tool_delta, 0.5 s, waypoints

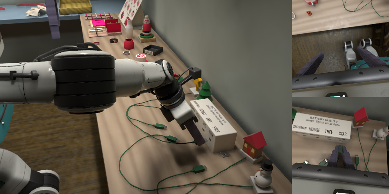R 153 520 631, 48 87 12, 24 0 -97, 15. L -294 269 885, 0 100 0, 26 0 -97, 128. Base. Camera 568, 0 51 86, 100 0 0

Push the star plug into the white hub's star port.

R509500505501500498485 L500501500500501500500 B500500500
